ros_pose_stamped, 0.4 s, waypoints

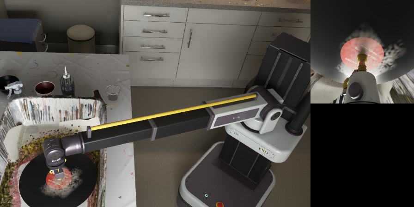R 930 -440 91, 0 0 -100, -92 39 0, 40. Camera 1304 236 1249, -59 -41 -70, -64 76 10
pose: {position: {x: 0.9295, y: -0.4399, z: 0.0905}, orientation: {x: 0.552, y: -0.834, z: 0.001, w: 0.001}}
gripper: {position: 0.0400}

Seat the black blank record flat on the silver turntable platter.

pose: {position: {x: 0.9295, y: -0.4405, z: 0.1249}, orientation: {x: 0.551, y: -0.834, z: 0.028, w: -0.014}}
